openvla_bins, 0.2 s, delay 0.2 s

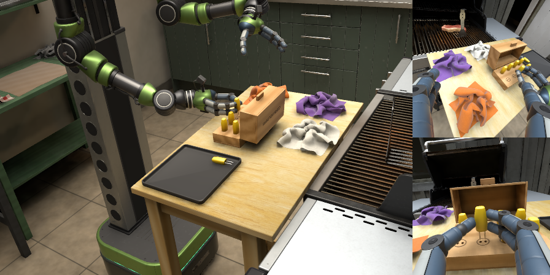R 90 -101 1354, 83 20 -51, -54 47 -70, 15, tips 0 -16 144, 12 16 146, -12 15 146. L 192 -298 1466, 31 83 -47, -93 17 -32, 126, tips 0 75 145, 12 -74 147, -12 -74 147. Base. Camera 687, -11 -85 -51

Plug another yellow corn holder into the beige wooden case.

128 128 128 128 128 128 1 128 128 128 128 128 128 128 128 128 128 128 128 128 128 128 255 128 128 128 128 128 128 128 128 128 128 128 128
